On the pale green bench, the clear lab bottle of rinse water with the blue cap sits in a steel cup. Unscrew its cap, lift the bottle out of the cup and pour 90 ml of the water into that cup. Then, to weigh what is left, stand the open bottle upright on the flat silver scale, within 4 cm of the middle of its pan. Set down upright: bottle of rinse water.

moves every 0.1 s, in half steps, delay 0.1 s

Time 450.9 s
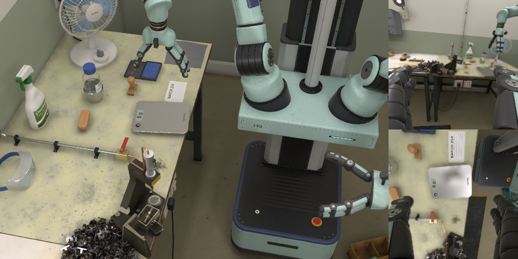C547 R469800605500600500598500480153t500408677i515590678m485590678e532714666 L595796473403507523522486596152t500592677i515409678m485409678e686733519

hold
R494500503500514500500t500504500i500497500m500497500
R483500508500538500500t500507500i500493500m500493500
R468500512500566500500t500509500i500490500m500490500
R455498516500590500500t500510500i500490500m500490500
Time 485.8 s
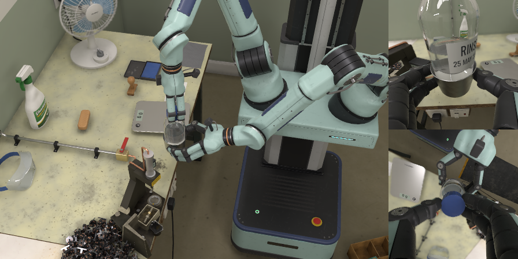C547 R482793543500600500541500409035t500469676i515525676m485526676e516706624 L484831543408534518519500598065t500546676i515456678m485460678e606740534

R502504500500416500500
R500504500500414500500
R500502502500414498500
R500502502500416498500
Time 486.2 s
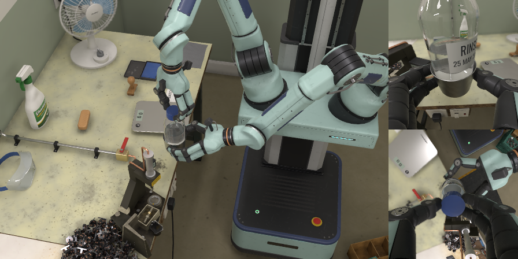C547 R482793543500600500583500444035t500469676i515525676m485526676e515706624 L484831543408534518519500598065t500546676i515456678m485460678e606740534

R500504500500416500500
R502504500500416500500
R502504500500416500500e492504503
R500504502500416500500
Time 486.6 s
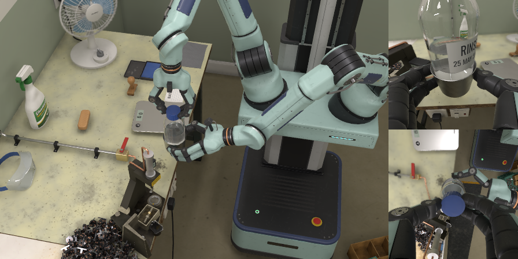C547 R482792543500600500600500509035t500469676i515525676m485526676e515706624 L484831543408534518519500598065t500546676i515456678m485460678e606740534

R500504500500414500500
R500502500500420500500
R500500500500450500500t500533487i500474491
R500498502
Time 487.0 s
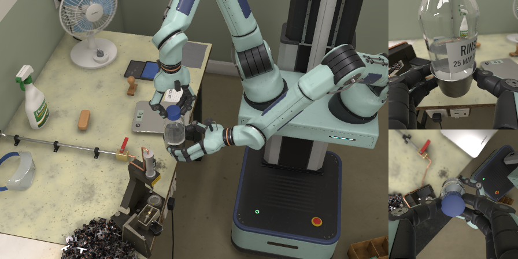C547 R482792543500600500586500551035t500469676i515525676m485526676e514706625 L484831543408534518519500598065t500546676i515456678m485460678e606740534

R500498500500496500500
hold
hold
hold
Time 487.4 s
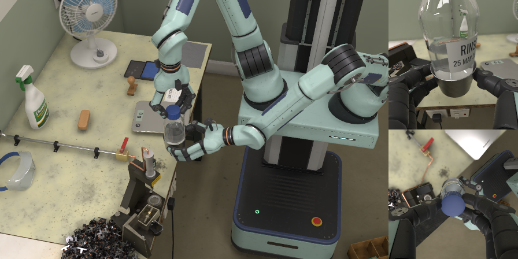C547 R482792543500600500585500552035t500469676i515525677m485526676e514706624 L484831543408534518519500598065t500546676i515456678m485460678e606739534

R500502500t500525491i500480493m500482494
Rt500509498i500493499m500494499
Rt500499500i500500501m500500501
Ri500501500m500501500
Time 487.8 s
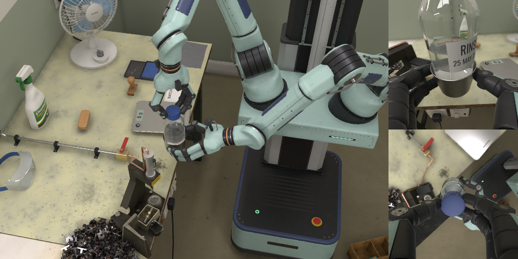C547 R482792543500600500585499552037t500467676i515526677m485527677e514706624 L484831543408534518519500598065t500546676i515456678m485460678e606740534

R502502502
Rt500500499i500501499m500501499
Rt500498500i500503500m500503500
Rt500493500i500510500m500509500
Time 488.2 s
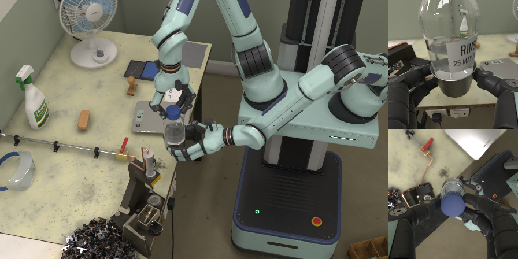C547 R482792544500600500585500552041t500465676i515528677m485529677e514706625 L484831543408534518520500598065t500546676i515456678m485460678e606739534

Rt500489500i500513501m500514501
Rt500493500i500510501m500510501
Rt500498501i500505501m500505501
hold
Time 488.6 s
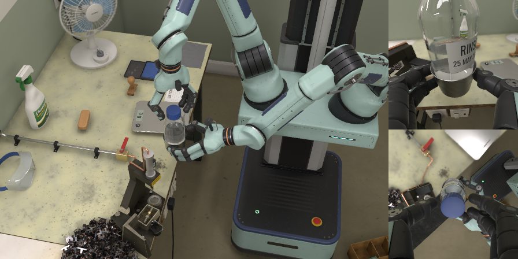C547 R482792544500600500585500552062t500457676i515540678m485541678e514706625 L484831543408534518520500598065t500546676i515456678m485460678e606739534

R500498500500506500500
R500498500500536500500t500501500
R500500500500568500500
R502500500500584500500
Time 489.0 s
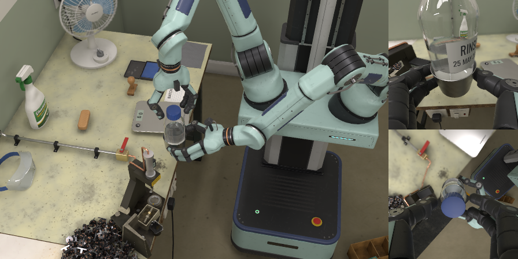C547 R482792543500600500596500529061t500458677i515540678m485541678e514706624 L484831543408534518520500598065t500546676i515456678m485460678e606740534

R502500500500586500500
R502498500500586502500
R500500500500586500500
R500500500500586500500
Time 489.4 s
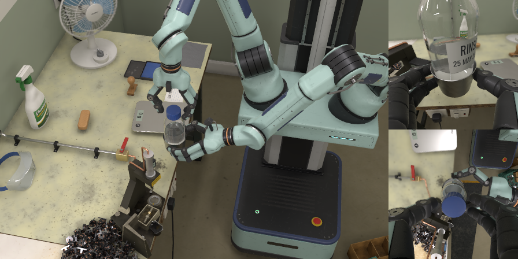C547 R482792544500600500594500466061t500458677i515540678m485541678e515706624 L484831543408534518520500598065t500546676i515456678m485460678e606740534

R500500500500586500500
R500498500500586500500
R502498500500584500500
R502500500500584500500
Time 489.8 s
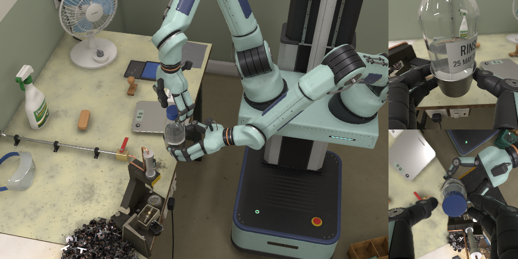C547 R482792543500600500549500413061t500458677i515540678m485541678e515706624 L484831543408534518520500598065t500546676i515456678m485460678e606740534

R502500500500584500500
R500500500500582500500
R500500500500582500500
R500500500500582500500
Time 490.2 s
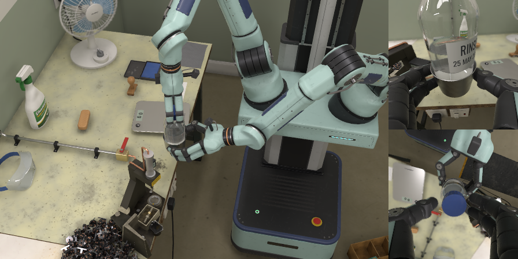C547 R482792543500600500497500400061t500458677i515540678m485541678e515706624 L484831543408534518520500598065t500546676i515456678m485460678e606740534

R502498500500582502500
R502498500500582502500
R500500500498582500500
R500500500498582500500
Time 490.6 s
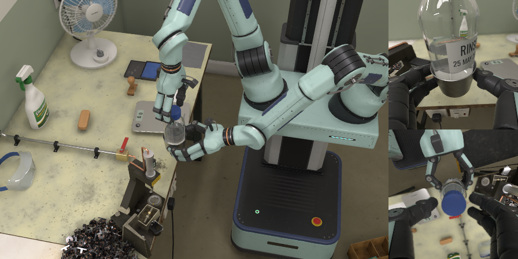C547 R482792543500600500440500420061t500458677i515540678m485541678e516705624 L484831543408534518520500598065t500546676i515456678m485460678e606740534

R500498500500582500500
R502498500500582500500
R502500500500584500500
R500500502500584500500
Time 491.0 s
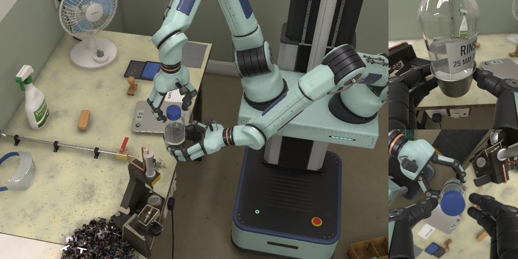C547 R482792543500600500405500470061t500458677i515540678m485541678e516705623 L484831543408534518520500598065t500546676i515456678m485460678e606740534

R500500502500582500500
R502500500500582500500
R502500500500582500500
R500498500500582502500
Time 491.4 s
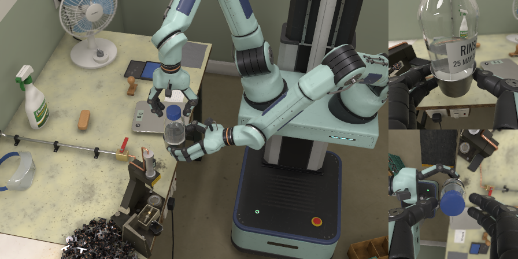C547 R482792544500600500405500530061t500458677i515540678m485541678e516705623 L484831543408534518520500598065t500546676i515456678m485460678e606740534

R500498500500582502500
R502500500500582500500
R502500500500582500500
R500500500500582500500
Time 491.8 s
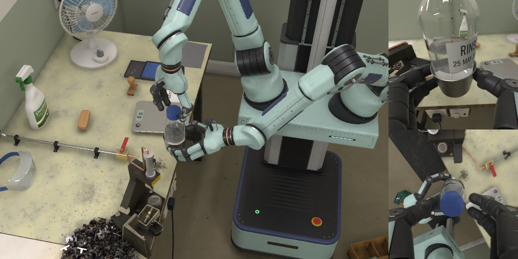C547 R482792543500600500439500579061t500458677i515540678m485541678e517705623 L484831543408534518520500598065t500546676i515456678m485460678e606740534

R500498500498582500500
R500498500498584500500
R502500500500584500500
R502500500500566500500
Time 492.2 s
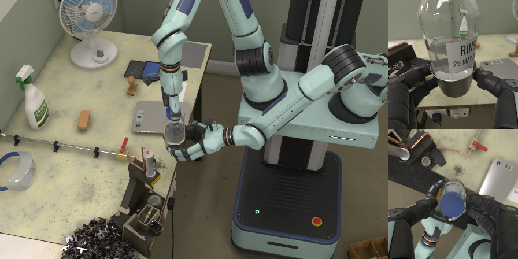C547 R482792543500600500496500600061t500458677i515540678m485541678e517705623 L484831543408534518520500598065t500546676i515456678m485460678e606740534

R502500500500534500500
hold
hold
hold
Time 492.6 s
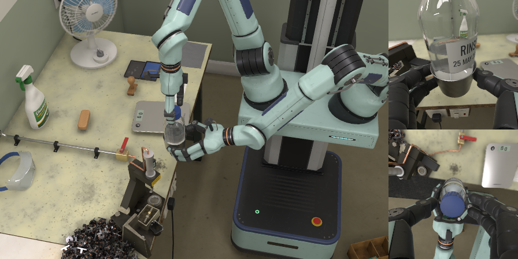C547 R482792543500600500512500599061t500458677i515540678m485541678e517705623 L484831543408534518520500598065t500546676i515456678m485460678e606740534

R500500500500536500500t500504500i500497500m500497500
R500500500500568500500t500505500i500495500m500495500
R500498498500556500500t500505500i500495500m500495500
R501496496t500506500i500495500m500495500
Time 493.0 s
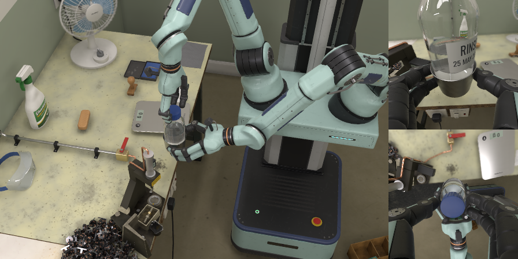C547 R482792543500600500545500590051t500463677i515536678m485537678e517705623 L484831543408534518520500598065t500546676i515456678m485460678e606740534

R501496496t500506500i500495500m500495500
R500498498500500500500t500506500i500495500m500495500
Rt500506500i500495500m500495500
Rt500506500i500495500m500495500
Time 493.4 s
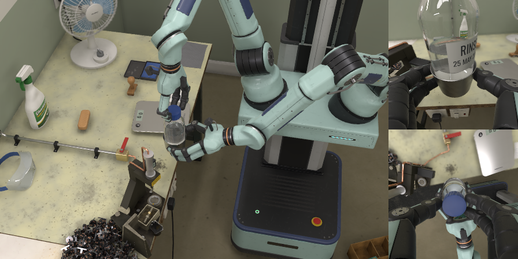C547 R482792543500600500545500589040t500469677i515531678m485532678e517705622 L484831543408534518520500598065t500546676i515456678m485460678e606740534

Rt500500499i500499500m500499500
Rt500511496i500492498m500492498
Rt500525490i500482494m500482494
Rt500536484i500473490m500473490
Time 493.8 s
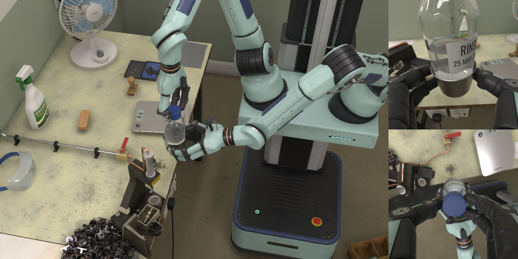C547 R482792543500600500545500589036t500471676i515529678m485530678e517705622 L484830543408534518520500598065t500546676i515456678m485460678e606739534

Ri500473490m500473490
hold
Ri500473490m500473490
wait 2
R502504500
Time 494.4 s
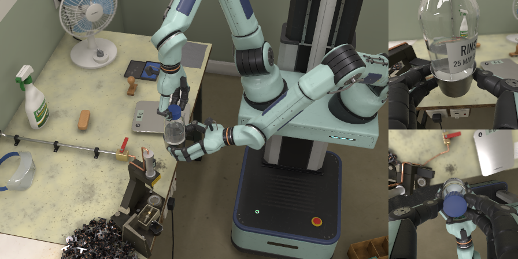C547 R482792543500600500545500589035t500472676i515529678m485530677e517705622 L484830543408534518520500598065t500546676i515456678m485460678e606739534

R502508500500498502500
R502508500500472502500
R502504500500438500500
R502502500500418500500
